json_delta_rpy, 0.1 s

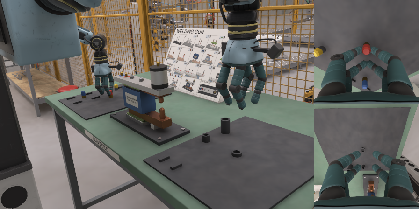R 361 -384 166, 0 0 -100, -100 0 0, 26, tips 19 -21 131, 19 21 131, -19 21 131, -19 -21 131. L 369 380 29, 0 0 -100, -71 -71 0, 13, tips 19 14 131, 19 -15 131, -19 -5 128, -19 7 128. Base. Camera -129 -778 381, 52 79 -33, 81 -58 -9

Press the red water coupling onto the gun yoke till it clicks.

{"right": {"grip": 0.24}, "left": {"position": {"x": 0.0, "y": 0.0, "z": 5.2}, "grip": 0.00}}
